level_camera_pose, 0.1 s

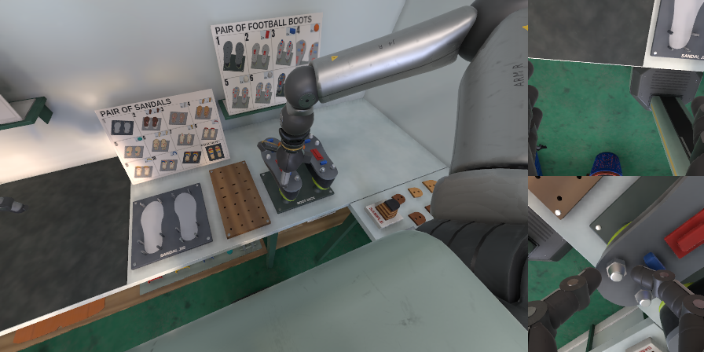R 72 507 369, -1 100 0, 28 0 96, 24, tips 0 -22 145, 23 103 129, 0 20 146, -23 103 129. L -539 328 146, 0 100 0, 93 0 36, 126, tips 0 76 145, 23 -74 147, 0 -74 147, -23 -74 147. Base. Head -21 53. Camera 661, 0 80 60, 100 0 0
R518627342499600500528500596024t500500500i500500500m500500500r500500500 L365582286500600500593500536126t500500500i500500500m500500500r500500500 B500500500 E500500

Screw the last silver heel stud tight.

R518628342499600500513500599024m500501500 L365582287500600500593500536126
